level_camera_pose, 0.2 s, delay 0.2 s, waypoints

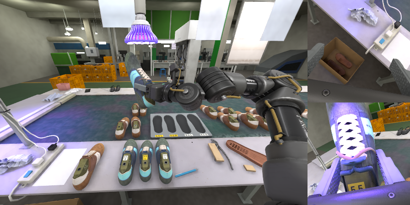R -47 131 437, -76 0 65, 65 10 75, 56. L -620 306 46, -42 62 66, 82 -5 57, 110. Base. Head -24 26. Camera 578, 0 44 90, 100 0 0
R488533359424500565565510575056 L345576261458562566582495557110 B500500500 E500500

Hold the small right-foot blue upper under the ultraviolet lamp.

R488532359425499566562463570048 L345577262 B500500501 E502499
